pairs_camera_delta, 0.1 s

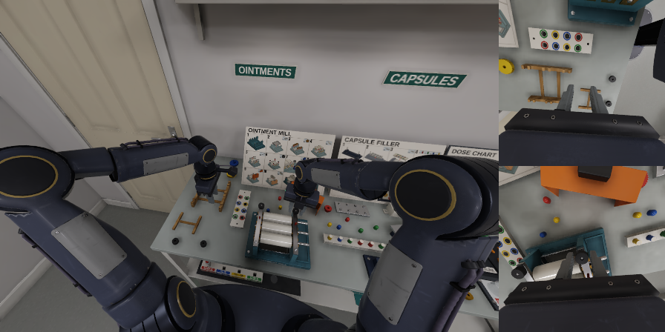R 182 173 669, 0 72 69, 93 25 -26, 31. L -137 114 650, 0 72 69, -18 68 -71, 31. Base. Camera 707, 0 -72 -69

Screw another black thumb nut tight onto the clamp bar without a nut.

R: position x=+0 y=+0 z=+0 rotation rx=-0.3 ry=-20.1 rz=-19.3 | L: position x=+0 y=+0 z=+0 | base forward=+0 left=+0 turn_left=+0.0
